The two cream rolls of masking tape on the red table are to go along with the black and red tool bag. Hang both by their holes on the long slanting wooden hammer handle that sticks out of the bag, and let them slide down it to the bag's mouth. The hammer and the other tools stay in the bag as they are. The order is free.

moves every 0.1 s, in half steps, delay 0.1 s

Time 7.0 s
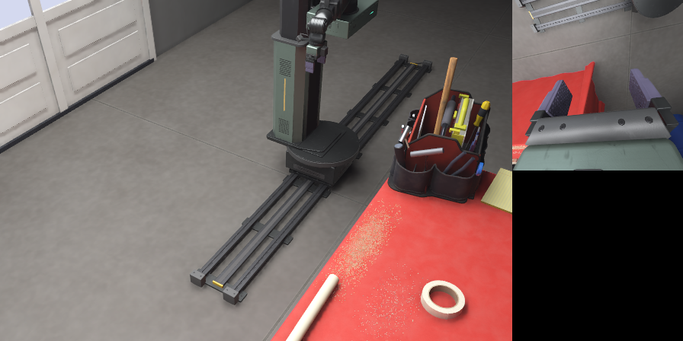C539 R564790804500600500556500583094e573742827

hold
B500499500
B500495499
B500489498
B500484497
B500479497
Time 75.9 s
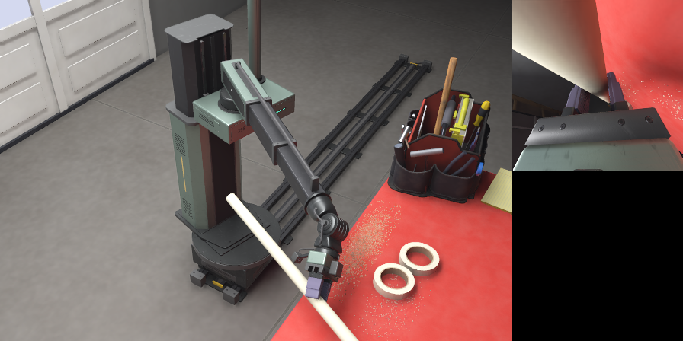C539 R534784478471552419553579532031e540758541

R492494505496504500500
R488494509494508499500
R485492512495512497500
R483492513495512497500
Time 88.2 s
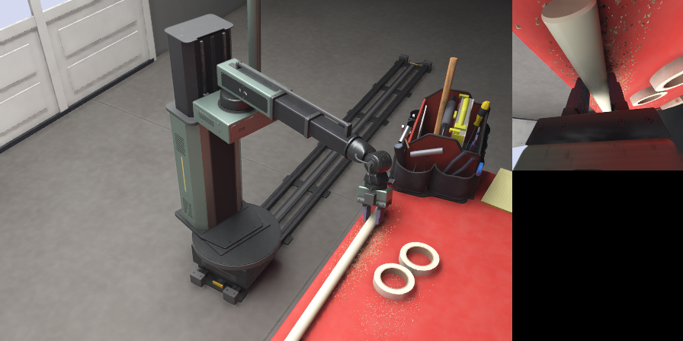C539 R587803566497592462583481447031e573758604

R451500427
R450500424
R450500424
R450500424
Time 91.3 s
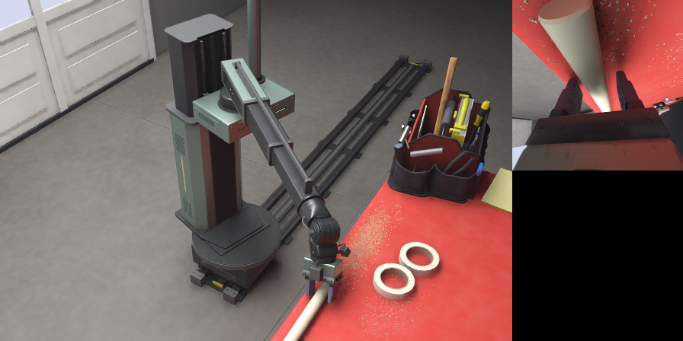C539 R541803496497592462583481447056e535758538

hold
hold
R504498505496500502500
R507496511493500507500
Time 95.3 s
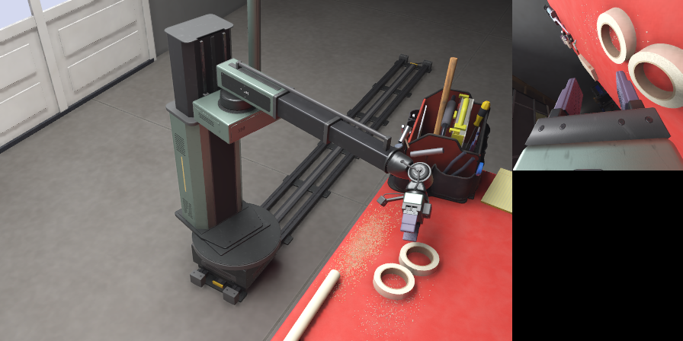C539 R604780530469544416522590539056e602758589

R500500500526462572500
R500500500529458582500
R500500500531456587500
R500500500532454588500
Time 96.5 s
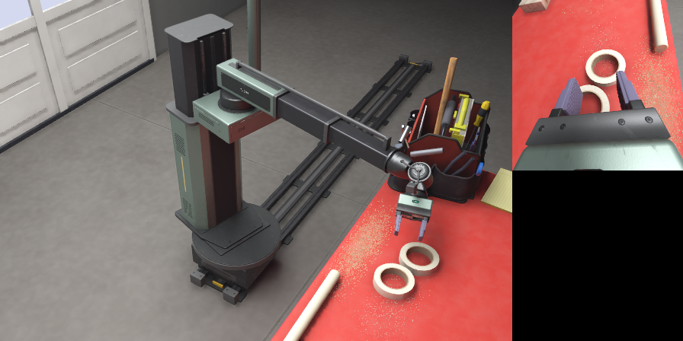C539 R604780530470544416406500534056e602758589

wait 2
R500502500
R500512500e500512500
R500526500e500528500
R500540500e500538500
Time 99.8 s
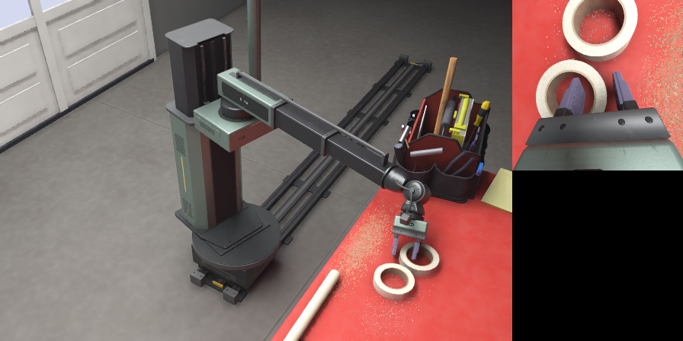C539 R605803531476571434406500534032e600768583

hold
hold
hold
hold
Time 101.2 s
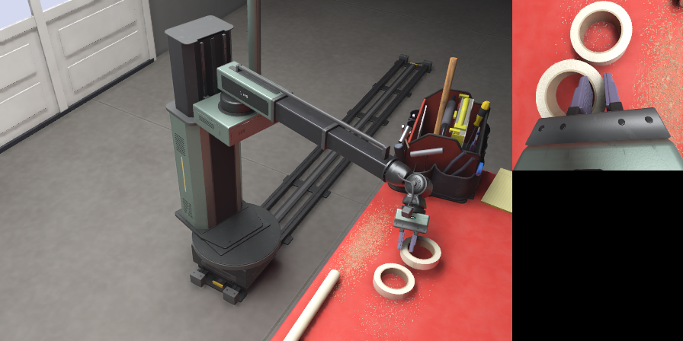C539 R605793531476570433406500534022e600759583

R500444500e501456503
R500448500504500498500e500456500
R500448500e500458500
R500448500e500456500
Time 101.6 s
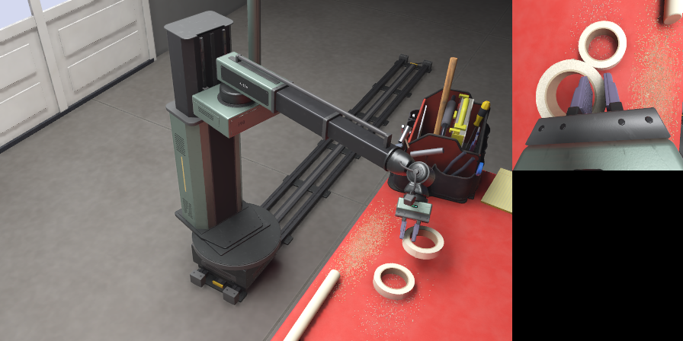C539 R605783531476570432406500534022e600749583

R500450500e500456500
R500450500e500458500
R500448500e500456500
R500446500e502456501
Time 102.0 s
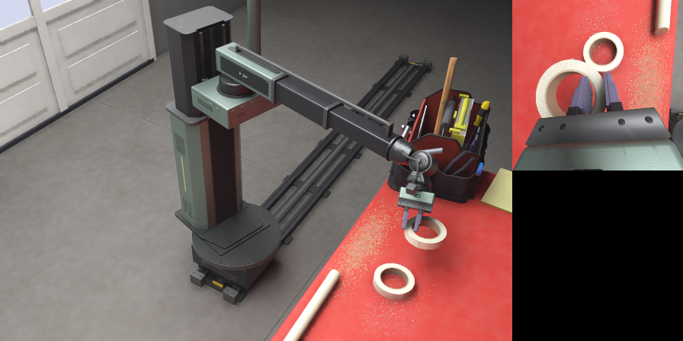C539 R605774531476570433406500534022e600741583

R500450500e500456500
R500448500e500458500
R500448500e500456500
R500448500e500456500
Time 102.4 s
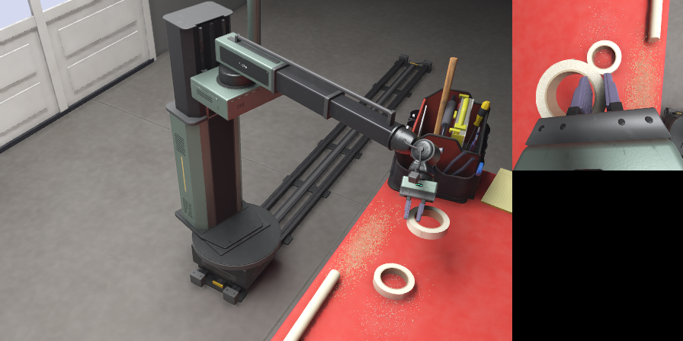C539 R605764531476570432406500534022e600731583

R500452500e500458500
R500458500e499456497
R500470500e499466497
R500484500e499482497
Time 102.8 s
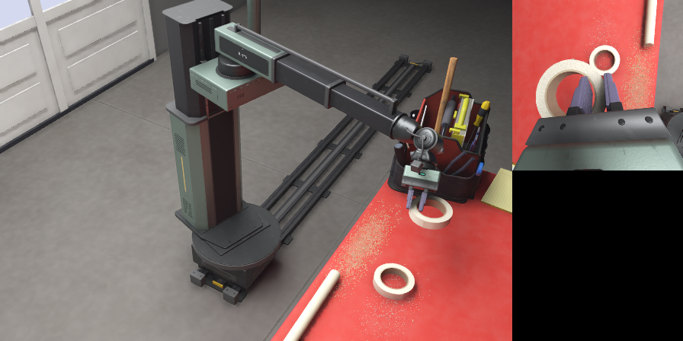C539 R605755531476571434406500534022e600721583

hold
hold
R501496510497500501500
R501490524492498502500
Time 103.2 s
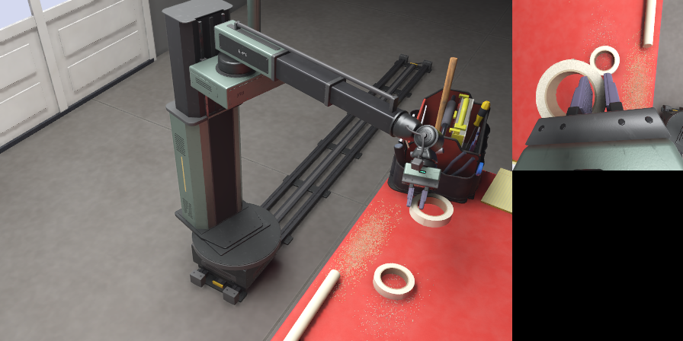C539 R605753532476570433406500534022e600719584

R502480546483494504500
R502470565478492505500
R503462582472492506500
R504456592470490507500
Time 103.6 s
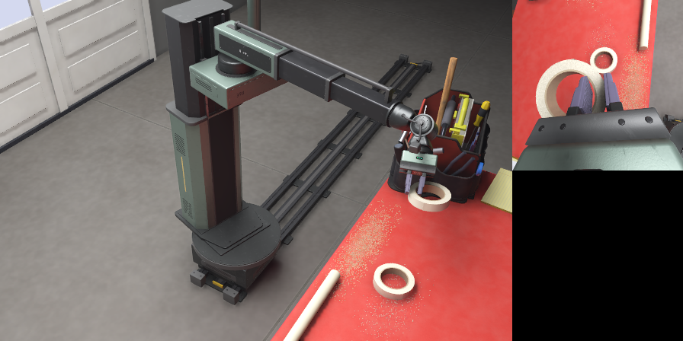C539 R605749543477561424404501529022e599719595

R505454598470490507500
R506454600471490505500
R506456600472490504500
R504456599472490504500
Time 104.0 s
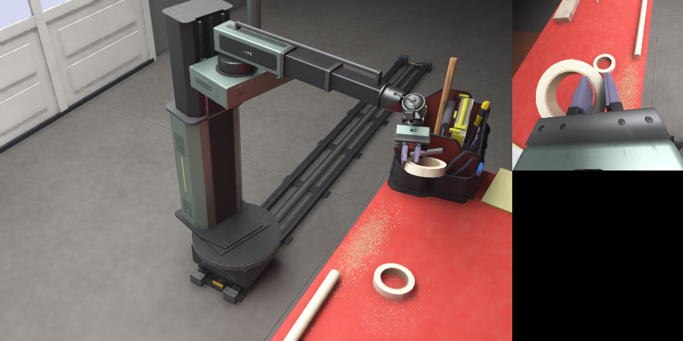C539 R607738567482539409402503520022e596719628

R504456599473490502500
R506458600475490503500
R507460603476492501500
R507462603478492501500
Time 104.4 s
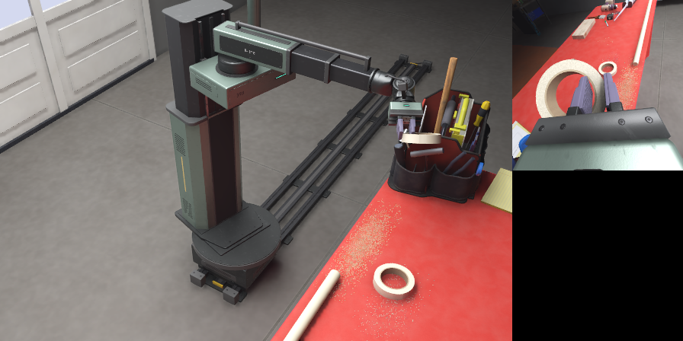C539 R608729590489520403401505512022e592719651

R507464603478490501500
R507466603478490501500
R506468605481490500500
R507470606482490498500
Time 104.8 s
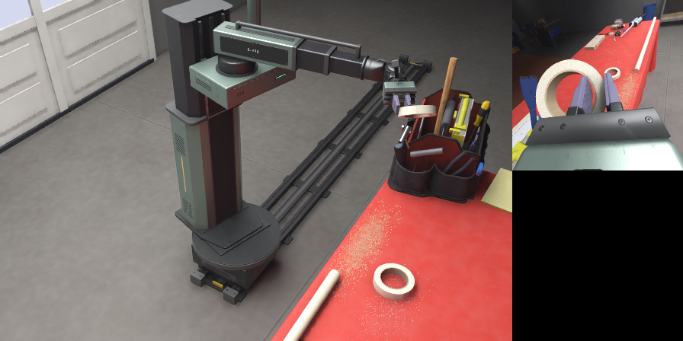C539 R609722613496505400400505504022e588719672

R507472606484490499500
R507474606484490499500
R507476606487490499500
R506480607488490497500
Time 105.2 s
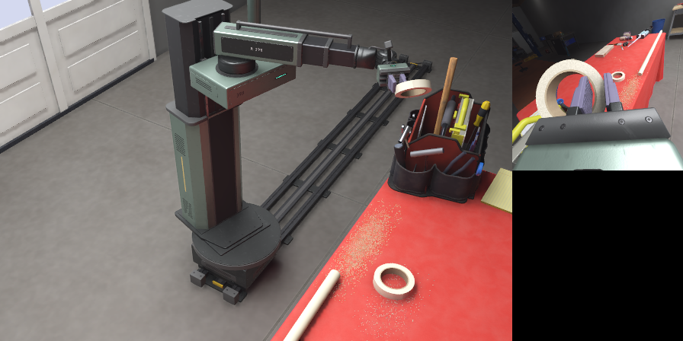C539 R610716637504494400400506495022e584719692

R506482607489490498500
R507484606491490499500
R506488596494490499500
R506492581496492500500
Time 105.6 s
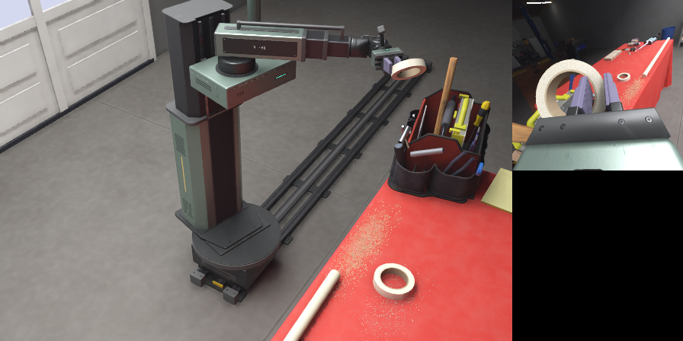C539 R612713660512487402401507487022e581719711

R506494555497494501500
R503496533
R503500514
R502500504500500500500
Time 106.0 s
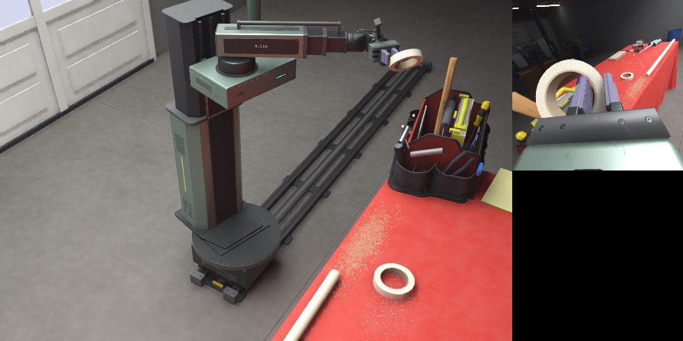C539 R612712668515485402402507484022e580719717

hold
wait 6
R507496504498500499500
R519492512495500497500
R535486519493500496500
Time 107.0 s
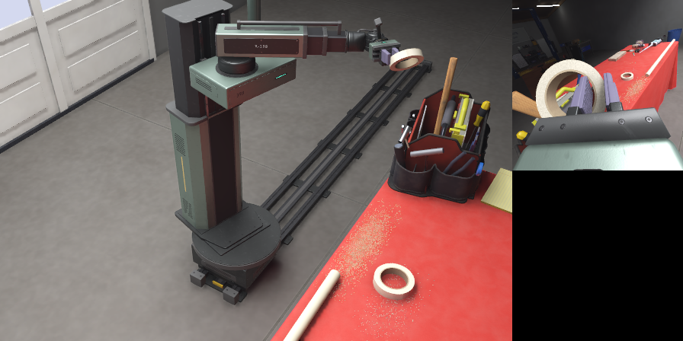C539 R613712669515485402402507484022e581719718

R550482526489500495500
R566480527488502493500
R576480526489502491500
R582488516494500491500
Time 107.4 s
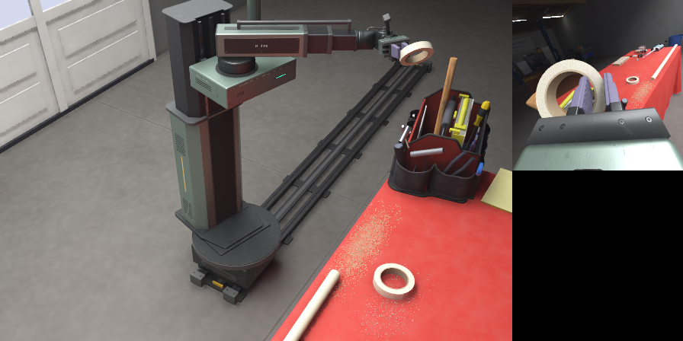C539 R623708674513478403402510484022e592719721

R581496503498500492500
R578510485508498495500
R572526472517496496500
R553534464522496499500
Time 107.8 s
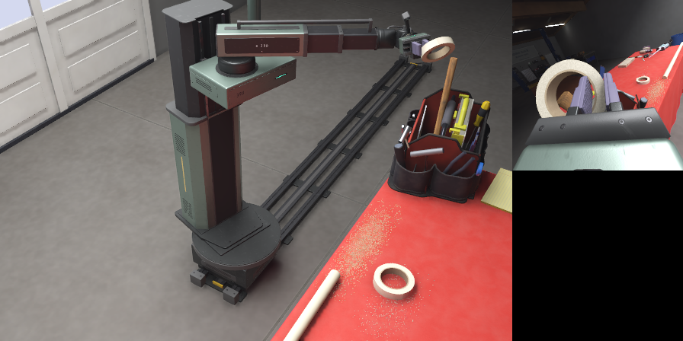C539 R641708675512476404402515484022e610719722

R531538465522496502500
R515534472520496503500
R507528481516496505500
R502524485513498506500
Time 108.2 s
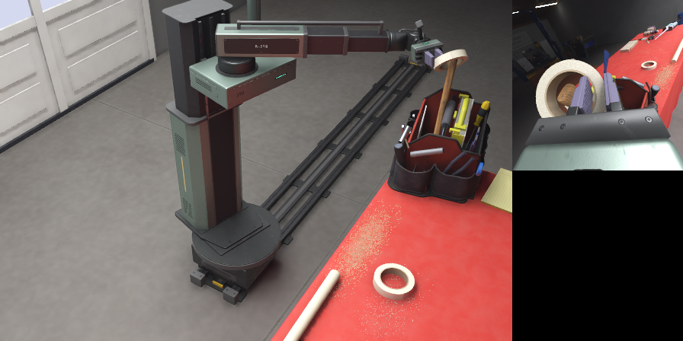C539 R650716667515493401403517484022e618719716

R498522487511498505500
R498522487511498505500
R497520489510498506500
R496518491510498506500
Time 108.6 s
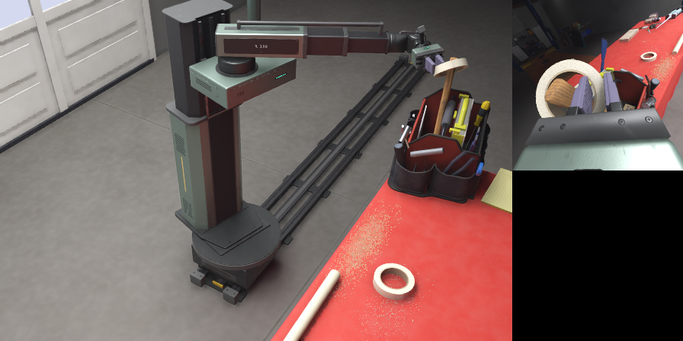C539 R650720664516502401402514484022e617719714

R497514493507500504500
R498508496503500502500
hold
R500500500
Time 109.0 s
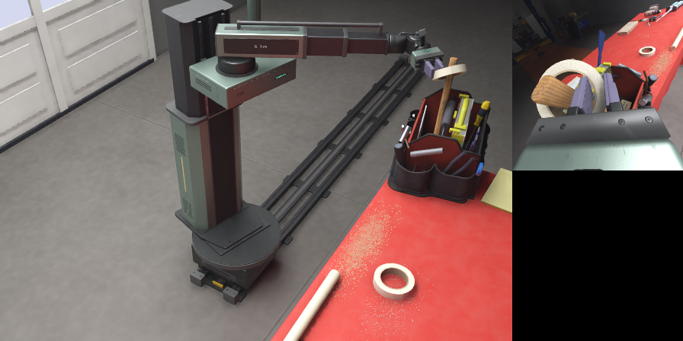C539 R649723663517507402402511484022e616719713

hold
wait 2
R499504497503500499500
R496512495507500500500
R494520491512498500500
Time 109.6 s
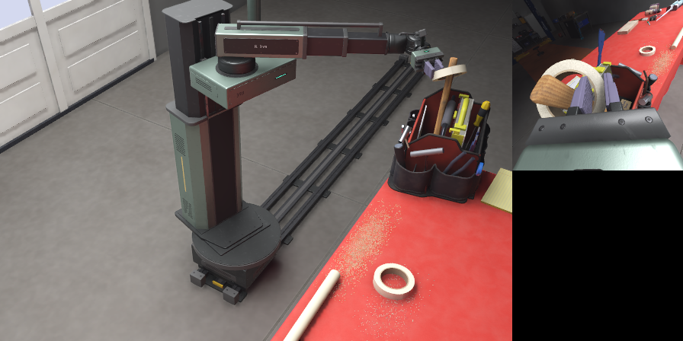C539 R649723662517509402402512484022e616719712

R491524485515498502500
R490524482513498506500
R490522482510498511500
R497520482510500514500
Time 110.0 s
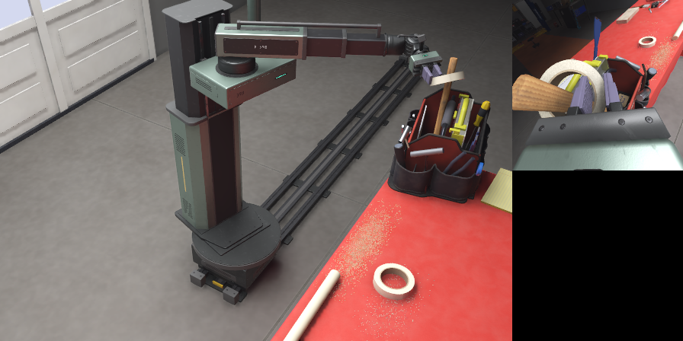C539 R648728660518518403402511484022e614719709

R504520482510500514500
R505524484513500510500
R497528486516500508500
R496530488519500507500
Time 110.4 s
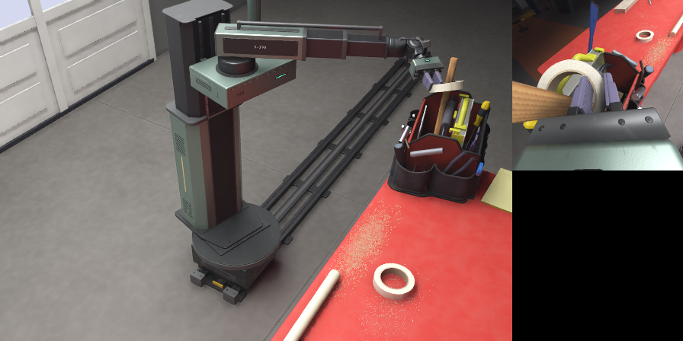C539 R648733656516529406401502484022e615719704

R496528491516500508500
R496522495511500512500
R496516500508500514500
R494512501506502513500
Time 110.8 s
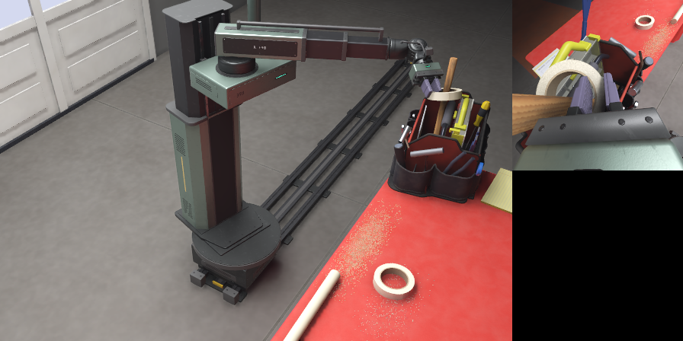C539 R647738654514539409401498484022e615719702

R493512503508502510500
R496514500510500499500
R499512497510500487500
R502512497511500483500
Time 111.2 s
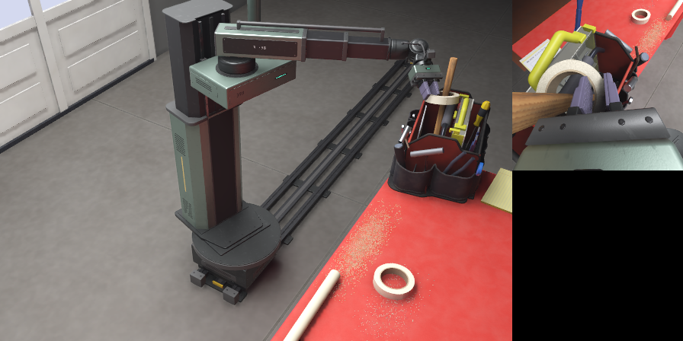C539 R646741654512546412401494484022e615719701

R504512498511500483500
R500512500511500486500
R496516502515498488500
R493518507515498495500
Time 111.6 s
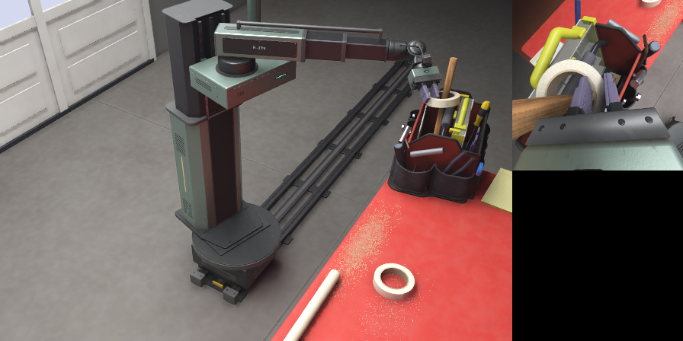C539 R646744654517550415401506484022e613719699

R490520508514498500500
R494518506514498497500
R499514502512500491500
R500510500511500490500
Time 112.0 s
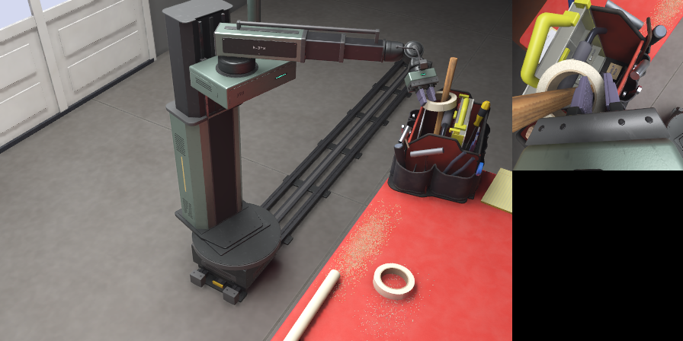C539 R645748655520559422402511483022e610719698

R500506500507500493500
hold
R500500500500500500512
hold
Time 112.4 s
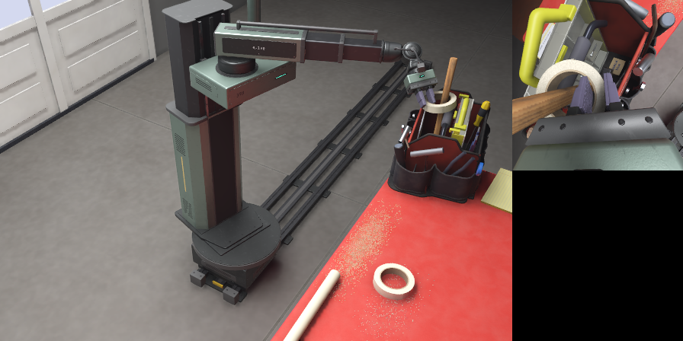C539 R645749655523562425403517484022e609719697

hold
hold
hold
hold
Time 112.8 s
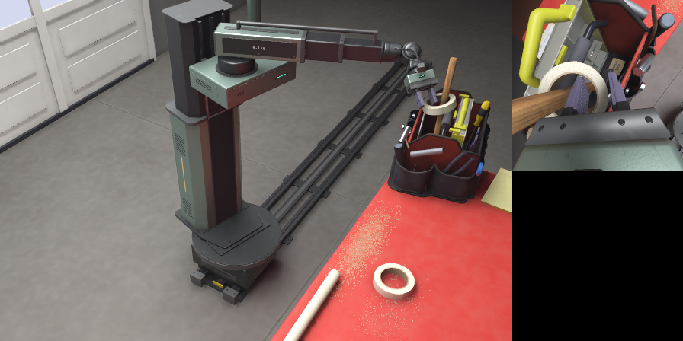C539 R645749655523562425403517484034e609719697

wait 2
R500496500496500500500
R498488499492500497500
R494478499485502498500
R484468495478504498500
R462462486473504502500
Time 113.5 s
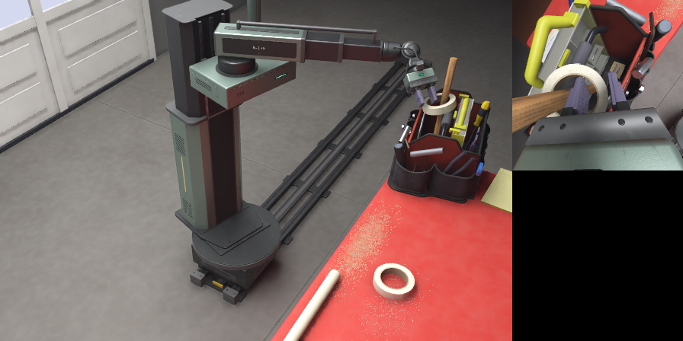C539 R644746655523555419403517484034e607719699

R440460472471504505500
R433468449477506507500
R435480427486508508500
R447492411493508507500
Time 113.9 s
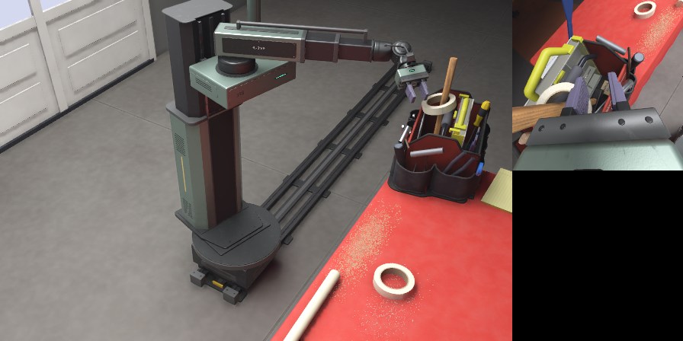C539 R631739646518540410402510485034e597719694

R459496404498508503522
R465500401499510502500
R466500399499510502500
R465500398499510502500
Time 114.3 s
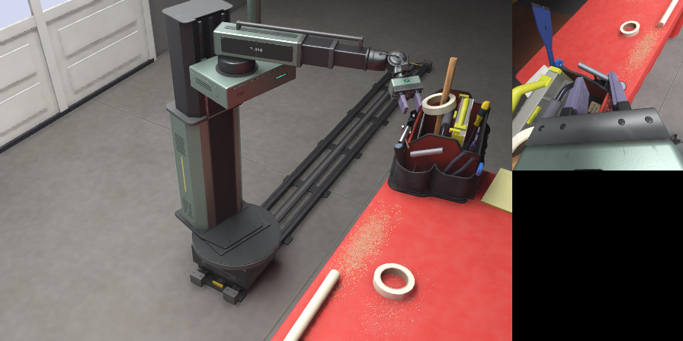C539 R622738625510539408401507492049e593719676

R465502398501510503500
R465502398501510503500
R465500398500510500500
R466500399500510500500
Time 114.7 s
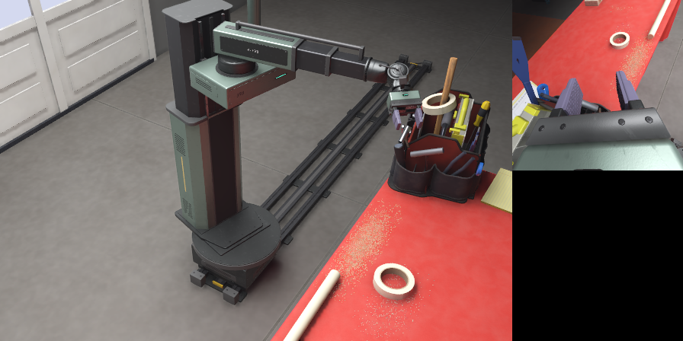C539 R614738602503539408400505499056e590719657

R466502399501510503500
R466502399501510503500
R466502399502510501500
R465502398502510501500
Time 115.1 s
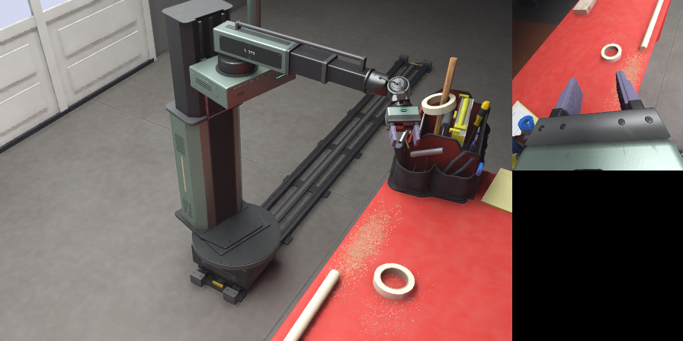C539 R606739580496540408400504507056e588719637

R465502398502508501500
R466502399502508501500
R466502399502510501500
R466502399502510501500
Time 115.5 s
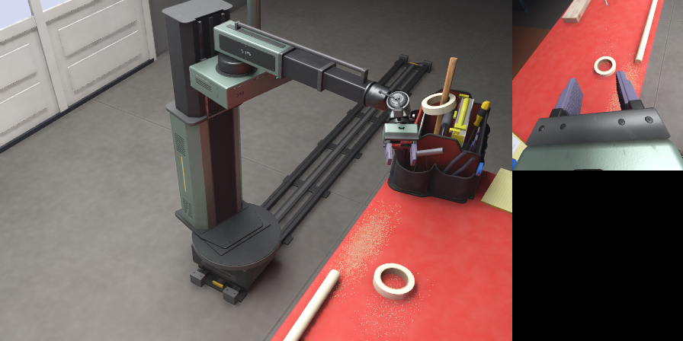C539 R599739560490541409401503512056e586719622

R466502399501510503500
R465502401502510501500
R465502401502510501500
R465502401502508501500
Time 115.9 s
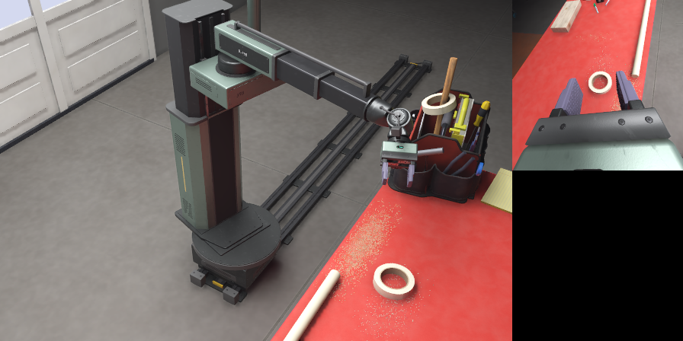C539 R592740538482542411402502520056e584719600

R467502402502508501500
R469502413502508501500
R476502429502508501500
R483502452
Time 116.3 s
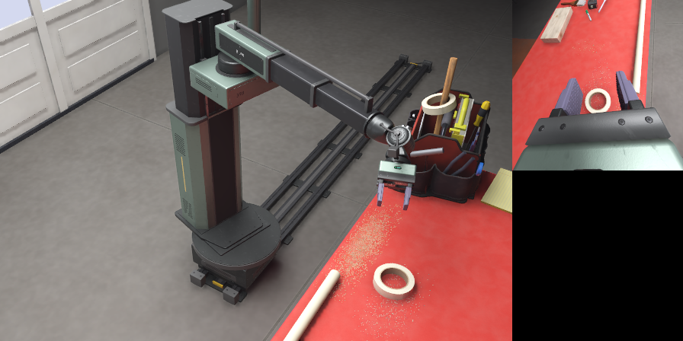C539 R584740515476543413404500527056e581719576

R490500470502502501500
R494500487
hold
hold
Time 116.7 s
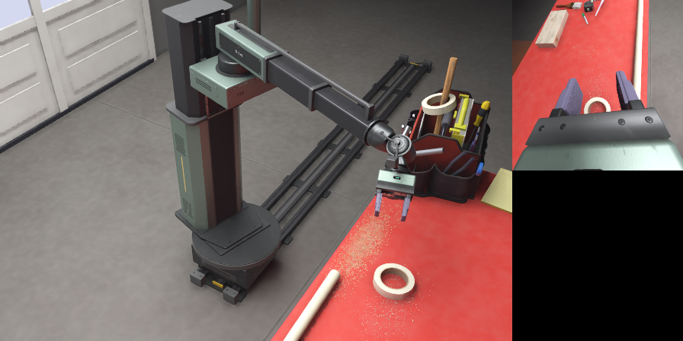C539 R582741509474544414404500529056e581719572

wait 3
R500504500
R500516500e502516501
R500528500e502528501
R500538500e501536498
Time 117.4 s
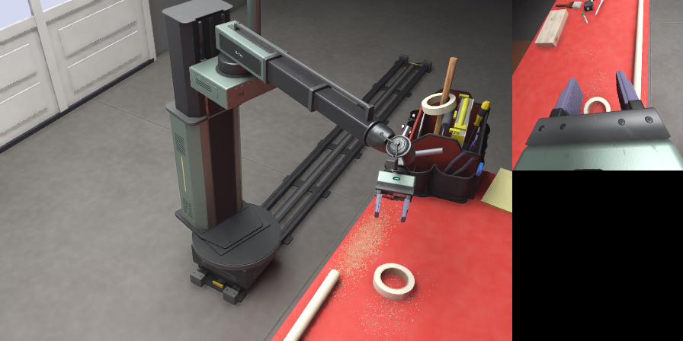C539 R582743509474544414404500529056e581722572

R500546500e501542498
R500554500e500544496
R500554500e502544497
R500552500e501544498
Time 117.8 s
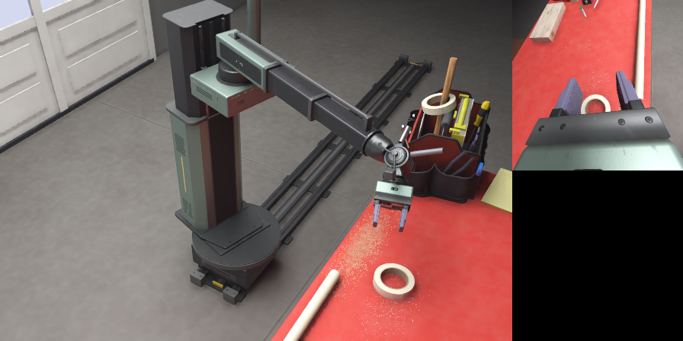C539 R582753509474545415404500529056e580732572

R500552500e501542498
R500550500e501542498
R500548500e501542498
R500548500e501542498
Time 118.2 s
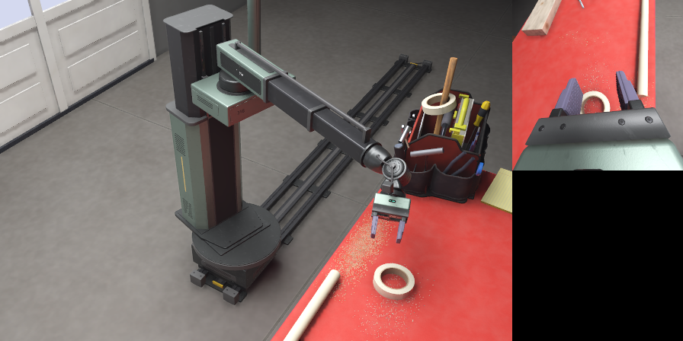C539 R582763509474546415404500529056e580742572

R500550500e501544498
R500550500e501542498
R500550500e501542498
R500550500e501542498
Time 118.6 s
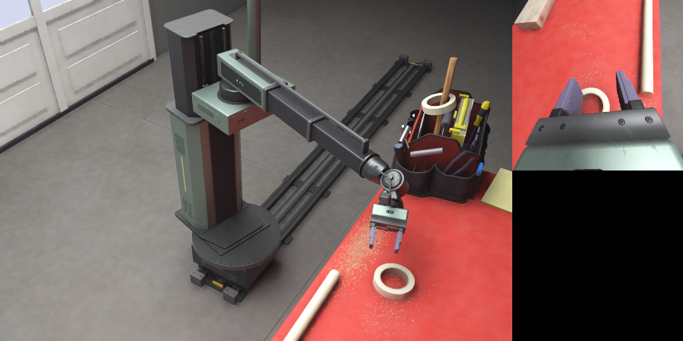C539 R582772509474546415404500529056e580750572

R500550500e501542498
R500550500e501544498
R500550500e501544498
R500546500e502542501
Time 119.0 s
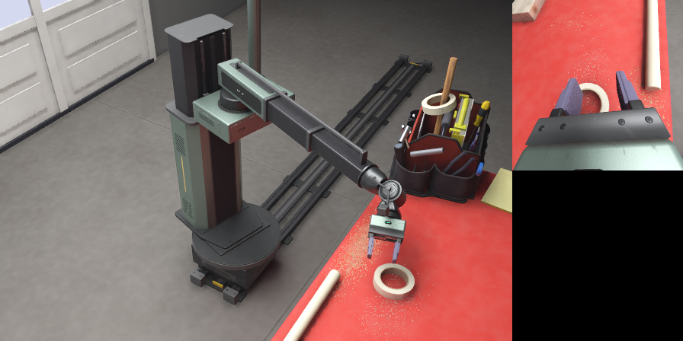C539 R582783509474546415404500529056e580762572

R500536500e502542501
R500524500e502530501
R500512500e502514501
hold
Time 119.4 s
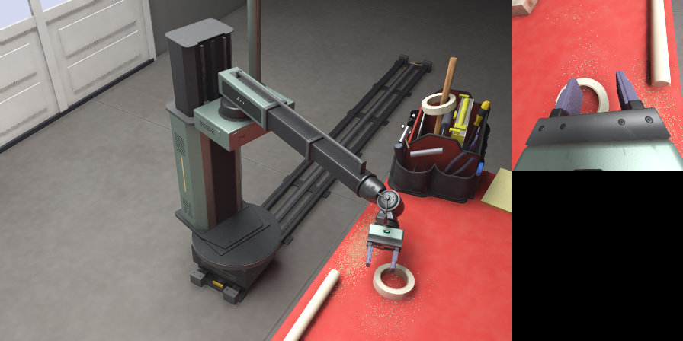C539 R582790509474544414404500529056e581769572

hold
R500504500503500499500
R500510500507500497500
R500520500512500496500
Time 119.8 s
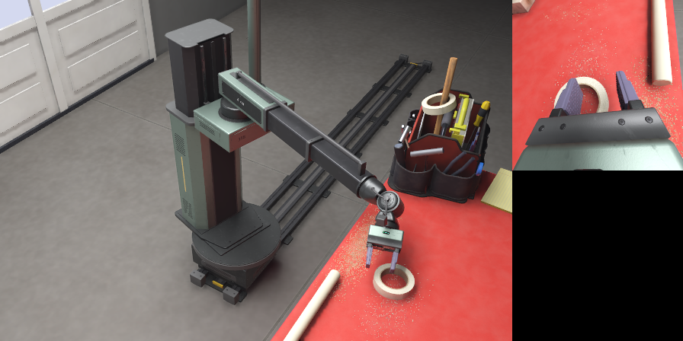C539 R582791509474545415404500529056e581769572

R500528500518500494500
R502534501520500494500
R501534503523500493500
R501528503520500494500
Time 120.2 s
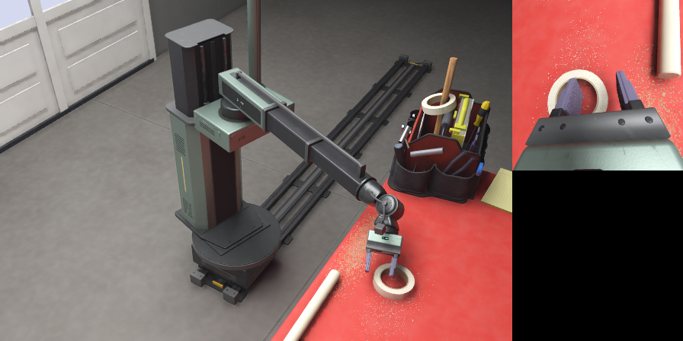C539 R582798509477559423404500529056e580769568

R501520503515500495500
R501516503511500497500
R500514500511500497500
R500512500509500496500
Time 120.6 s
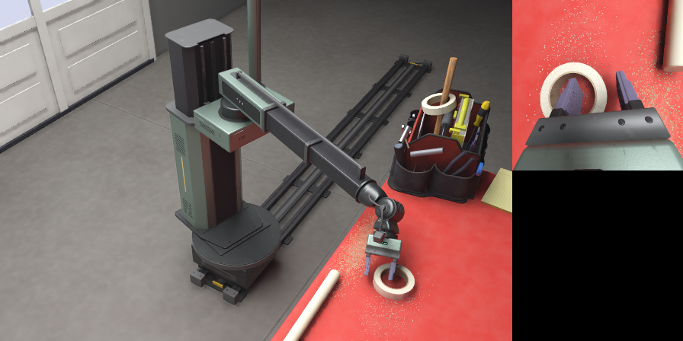C539 R582801510478567429404500529056e579769565

R500510500507500497500
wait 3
R500500500500500500460
R500500500500500500460
R500500500500500500460
